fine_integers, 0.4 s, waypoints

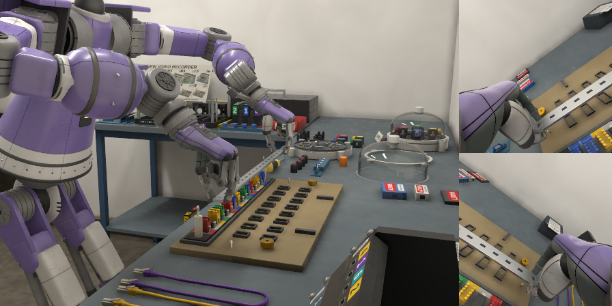R 480 -227 109, 7 0 -100, 100 -1 7, 6, tips 15 31 124, 15 60 126, 6 45 63, -10 42 57. L 482 225 108, 7 0 -100, -100 0 -7, 6, tips 17 -31 124, 20 -60 126, 7 -44 64, -10 -42 57. Base. Camera 797 -1075 384, -32 92 -21, 94 33 0
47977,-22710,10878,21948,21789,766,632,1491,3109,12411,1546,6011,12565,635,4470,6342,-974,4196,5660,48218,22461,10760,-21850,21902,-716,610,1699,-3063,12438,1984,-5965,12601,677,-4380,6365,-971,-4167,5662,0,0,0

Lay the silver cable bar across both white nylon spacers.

43425,-22636,10016,21982,21851,685,0,1755,5194,11645,1925,3847,11699,630,4482,6336,-1023,4246,5607,43722,22337,9929,-21867,21979,-632,0,1924,-5175,11733,1980,-3834,11721,676,-4430,6312,-1020,-4218,5608,10,5,1
